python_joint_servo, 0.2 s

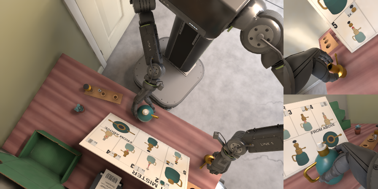R joints -3 2 -53 80 -67 -37 148, 396 105 44, 44 72 -54, 85 -52 0, 68, tips 13 -4 105, 18 76 106, 4 78 106, -10 77 103, -24 76 92. L joints 42 83 -101 103 -8 -30 112, 356 457 64, 0 0 -100, -96 -28 0, 36, tips 12 -15 105, 17 -63 105, 4 -64 105, -10 -65 102, -23 -66 92. Torso joints 897. Base. Camera 471 153 1106, -12 -11 -99, -67 74 0
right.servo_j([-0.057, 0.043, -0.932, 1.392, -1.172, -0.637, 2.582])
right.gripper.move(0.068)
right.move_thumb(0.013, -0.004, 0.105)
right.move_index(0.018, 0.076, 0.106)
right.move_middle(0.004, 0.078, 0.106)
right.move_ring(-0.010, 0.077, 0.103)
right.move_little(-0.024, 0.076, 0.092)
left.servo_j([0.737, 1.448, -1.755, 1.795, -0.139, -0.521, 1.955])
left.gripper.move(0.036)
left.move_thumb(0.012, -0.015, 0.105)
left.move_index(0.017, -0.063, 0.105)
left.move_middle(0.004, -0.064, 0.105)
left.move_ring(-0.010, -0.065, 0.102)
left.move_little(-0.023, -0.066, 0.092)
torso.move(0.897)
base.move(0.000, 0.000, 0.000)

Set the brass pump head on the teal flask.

right.servo_j([-0.057, 0.044, -0.932, 1.391, -1.174, -0.635, 2.587])
right.gripper.move(0.053)
right.move_thumb(0.013, 0.041, 0.101)
right.move_index(0.017, 0.050, 0.103)
right.move_middle(0.004, 0.065, 0.105)
right.move_ring(-0.010, 0.069, 0.103)
left.servo_j([0.738, 1.448, -1.756, 1.796, -0.138, -0.522, 1.952])
left.move_index(0.017, -0.064, 0.105)
left.move_little(-0.023, -0.065, 0.092)
